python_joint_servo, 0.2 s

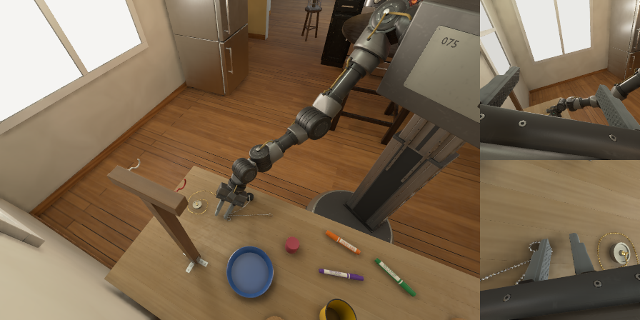R joints 39 -3 9 41 -8 -41 122, 756 -213 25, 62 16 -77, 69 -58 44, 28. L joints 67 52 -3 134 -62 19 -85, 410 184 684, 33 -94 -7, -88 -28 -39, 110. Torso joints 845. Camera 854 169 812, -29 -57 -77, -87 50 -4
right.servo_j([0.672, -0.058, 0.158, 0.711, -0.134, -0.712, 2.129])
right.gripper.move(0.028)
left.servo_j([1.175, 0.907, -0.044, 2.340, -1.080, 0.325, -1.490])
left.gripper.move(0.110)
torso.move(0.845)

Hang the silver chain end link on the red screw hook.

right.servo_j([0.675, -0.058, 0.156, 0.702, -0.131, -0.707, 2.128])
left.servo_j([1.176, 0.906, -0.046, 2.338, -1.081, 0.324, -1.492])
